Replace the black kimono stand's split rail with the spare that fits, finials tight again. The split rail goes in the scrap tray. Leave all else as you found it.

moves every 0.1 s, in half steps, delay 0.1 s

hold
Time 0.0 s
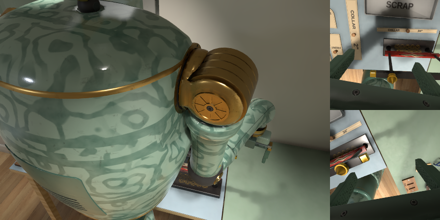C539 R579688410500600501589500455110e528639358 L506686459499600500590501456110e442630426

Re508502493
Re522504479
R499500498e529504473
Re521502482
hold
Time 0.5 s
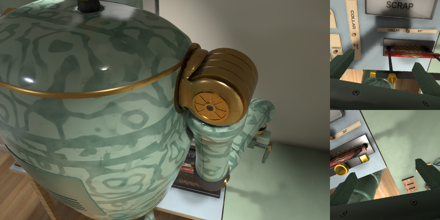C539 R579688410500600500589500455110e533640354 L506686459499600500590501456110e442630426

hold
B499501498
B494506486
L499498498 B487514468
B480521452
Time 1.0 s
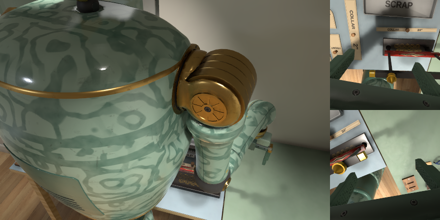C539 R578689405500600500587500451110e529640350 L507686456499600500588501452110e441630426

B476524444
B477524446
B482519456
B490511474
hold
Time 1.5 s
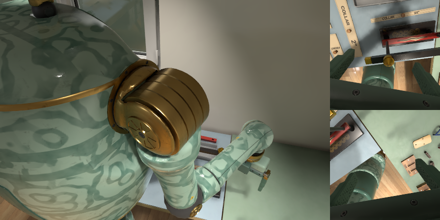C539 R568688381501600501578500437110e512640336 L507686444500600501579501438110e438630426

hold
hold
hold
hold
hold
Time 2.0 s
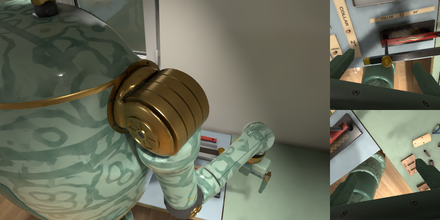C539 R569688382500600501578500438110e512640336 L507686445500600500579501438110e438630426

hold
hold
hold
hold
hold
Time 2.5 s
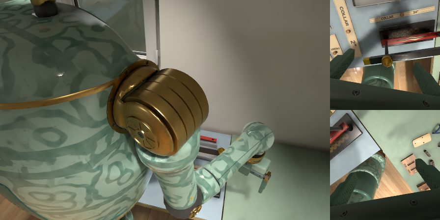C539 R569688382500600501578500438110e512640336 L507686445500600500579501438110e438630426

R503498503499498498500
R510496511500492494500
R521494522500484487500
R530488538497474480500e515496512
R540482554496466472500e524494515
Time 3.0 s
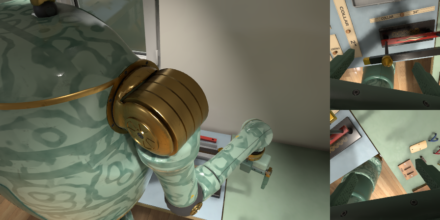C539 R573687387509600500584492447110e514639339 L507686445500600500579501438110e438630426

R551474567496458465500e526492519
R557464584497450456500e526488525
R561450601497442448500e531486527
R562436620495436443500e535484532
R555422638494430436500e538482535
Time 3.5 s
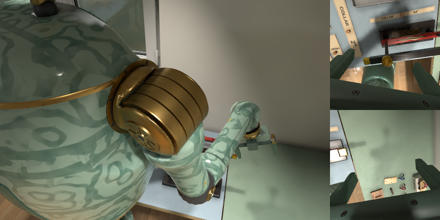C539 R588676410547588509588454491110e522636346 L507686445500600500579501438110e438630426

R543408652494424430500e539476533
R524396663492418424500e541472532
R501390670490414419500e542470534
R473390671489412415500e544468533
R446398665486408414500e545464531
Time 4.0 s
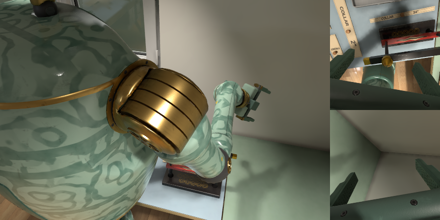C539 R591647457573540555513412546110e533628355 L507686445500600500579501438110e438630426

R423414653484408412500e546462528
R403436632481406411500e545458526
R391464606477408412500e545456524
R389496577472410414500e544454523
R400528548468414416500e543454519
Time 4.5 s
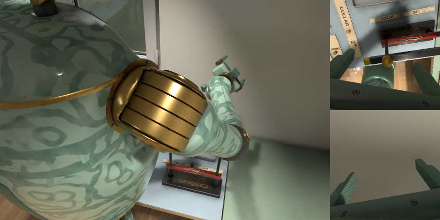C539 R568636485534513593424446536110e544617363 L507686445500600500579501438110e438630426

R417552519466416421500
R444572490461422427500
R469582466459428432500
R498584446456436437500
R520582431457442443500e532450508
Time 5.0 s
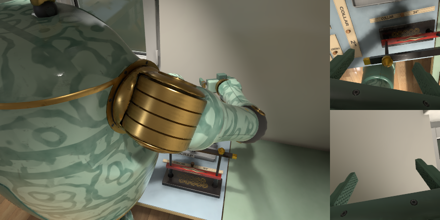C539 R556657481484545588405515474110e553605366 L508686445500600500579501438110e438630426

R542574421457450450500
R554560419459458457500
R559548422462464465500
R558536429466470470500e515470505
R553524439470478477500e513470506
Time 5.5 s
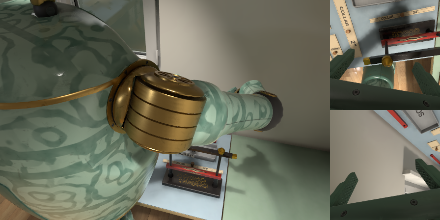C539 R570671461480577561428530437110e559596367 L508686445500600500579501438110e438630426

R542514451477484483500e510478503
R528508467485490488500e504488501
R515504482491496493500
R504500492497498497500
hold
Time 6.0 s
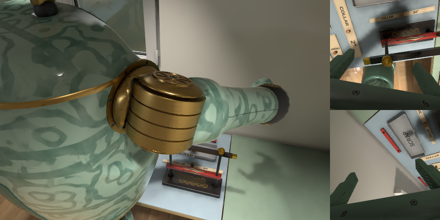C539 R575673455482584552435529430110e561593367 L508686445500600500579501438110e438630426

hold
hold
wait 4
Le498498511
Le492488539
L500498500e490476561
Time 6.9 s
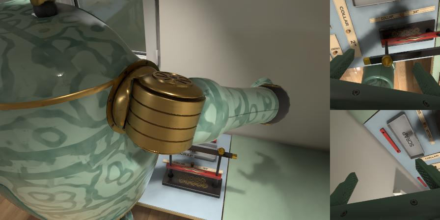C539 R575673455482584552435529430110e561593367 L508686445500600501579501438110e438629429

Le491466571
Le497460569
Le502454565
L499500498e507450561
Le512446557
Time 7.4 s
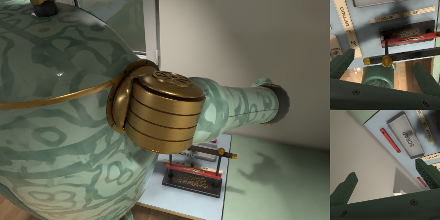C539 R575673455482584552435529430110e561593367 L508686445500600501579501438110e437618446

Le515442550
Le520440544
Le526438537
Le530438530
L497498499e532434525
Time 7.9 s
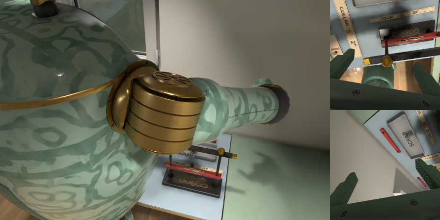C539 R575672455482584552435529430110e561593367 L508686445500600500579500439110e443603457

Le536436517
Le539438509
Le543436502
L498500501501502502500e544440493
Le544444487
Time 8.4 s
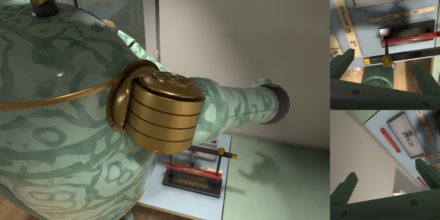C539 R575672455482584552435529430110e561593367 L508686445500600501579501438110e453586459

Le539454484
hold
hold
R498498501
hold
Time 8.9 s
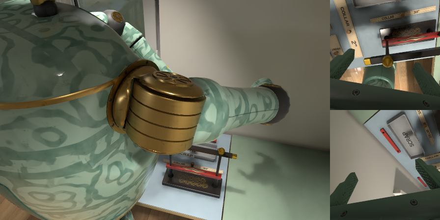C539 R575672455482584552435529430110e561593367 L508686445499600500579501438110e458580457

hold
L500498500
hold
Re506500498 Le501496502
hold
Re511502494 Le499500504
R500496500
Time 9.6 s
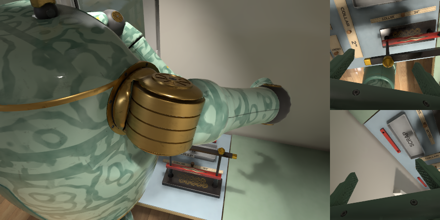C539 R575672455482584552435529430110e562593367 L508686445499600500578501438110e458580457

Re512506492 L497498499e498502507
Re514504491 Le498500507
Re514506491 Le498504507
Re513504493 Le498502507
Re514506493 Le498504507
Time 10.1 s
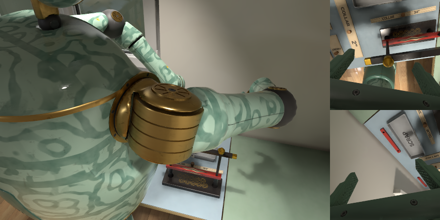C539 R575672455482584552435529430110e566594365 L507686445499600500579501438110e458581459

Re514508493 Le496504508
Re514508491 Le496506508
Re514508491 Le496506508
R500498500e514510493 Le496508508
Re514510491 Le494508508
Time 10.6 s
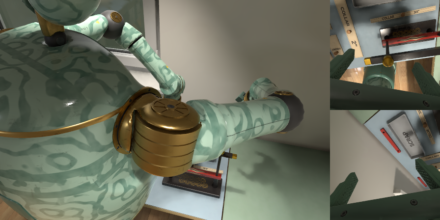C539 R575672455482584552435529430110e569597363 L508686445500600500579501438110e457582461

Re514512491 Le494508508
Re514512491 Le494508508
Re514514491 Le494508506
Re512514492 L498498501e494508506
R500498500e510514492 Le494510506
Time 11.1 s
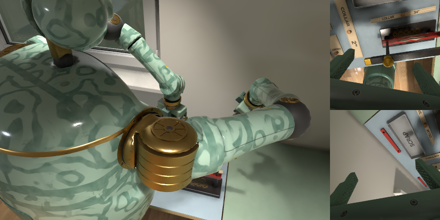C539 R575672455482584552435529430110e573600360 L508685445500600500579500438110e456584463

Re510514492 Le494510506
Re510516492 Le493512505
Re510516492 Le493512505
Re510516492 Le493512505
Re510518492 Le493514505
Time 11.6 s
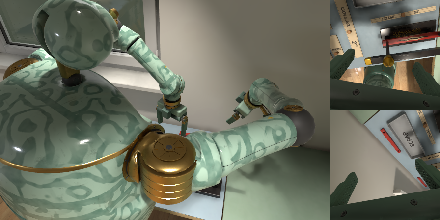C539 R575672455482584552435529430110e576604359 L508685445500600500579500438110e454587465

R500498500e508518493 Le491514505
R500498500500502500500e509516495 Le493514505
Re509518495 Le492514503
Re509522495 Le492514503
Re507522495 Le492516503
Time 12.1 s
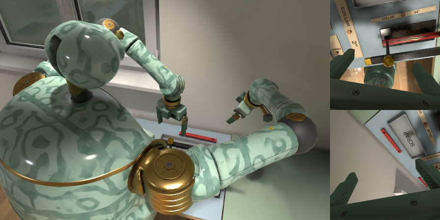C539 R575672455482584552434529431110e578609357 L508685445500600500578500438110e451591466

Re507520495 Le492516503
Re507520495 Le492516503
Re508522497 L497500499e492516503
Re506520498 Le492516503
Re506520498 Le492516503
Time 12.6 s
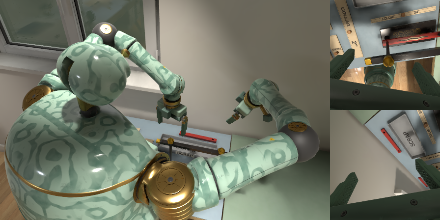C539 R575672455482584552434529430110e580614356 L508685445500600500579500438110e449595466

Re506520498 Le494516502
R500500500e506520498 Le494516502
Re504518499 L500500500e494516502
Re504518499 L498502501e494516502
Re504518499 Le494516502
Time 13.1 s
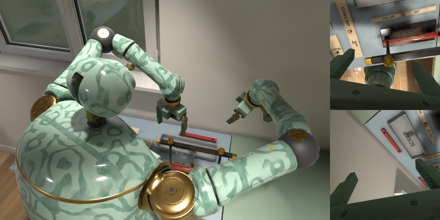C539 R575672455482584552434529430110e581619355 L508685445500600500578500438110e447599467

Re504520499 Le496516499
Re506522500 Le494518500
Re504522501 Le494520502
Re504518501 L500500500e496516501
Re503514501 Le498512501
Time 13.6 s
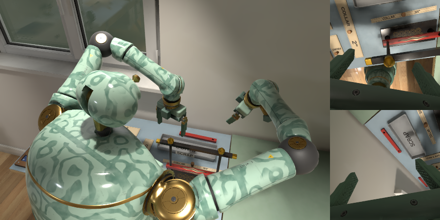C539 R575672455482584552434529430110e583625355 L508686445500600500579500438110e445603468

Re503512501 Le498510501
R500502500e503510501 Le498510501
Re501508502 Le500510500
hold
Re501506502 Le500506500
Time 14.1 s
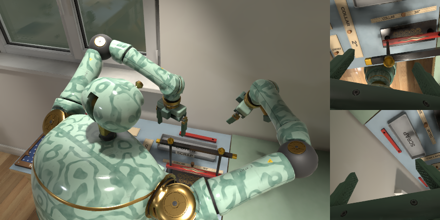C539 R575672455482584552434529430110e583627355 L508686445500600500578500438110e444605468

L497502499
hold
L500500500
hold
hold
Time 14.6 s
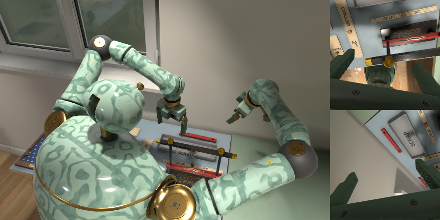C539 R575672455482584552434529430110e583627355 L508686445500600500578500438110e444606468

hold
R495504493497496497497 L499500496501528502495
R490506484494492494491 L500500494501558502489
R488510477492490490500 L499500492500582500500
R486512473490488489493 L497502492498596501494
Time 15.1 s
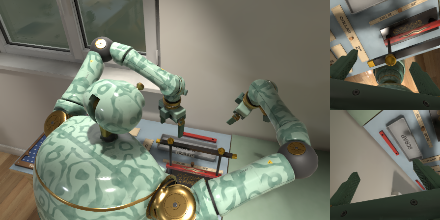C539 R573674453483586548439529426101e583627354 L508686444499600500551501414099e445610470

R482514468487484488500 L497502492498604501500
R479516465486480486493 L499502492500604500493
R480516461485480486500 L499502490500604500500
R480516461485480486492 L499502490498604501494
R480516461483480487500 L499502490498602501500
